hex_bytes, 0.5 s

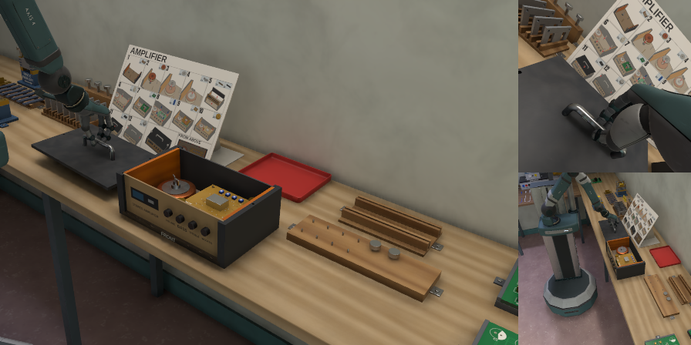R -412 638 1319, -1 100 0, 59 0 80, 6, tips 15 37 124, 21 58 125, 4 59 126. Base. Camera 722, 2 48 88, 100 -5 0

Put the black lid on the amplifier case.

7866C43307FA7FD858FFF800800800800800800800800800800800800
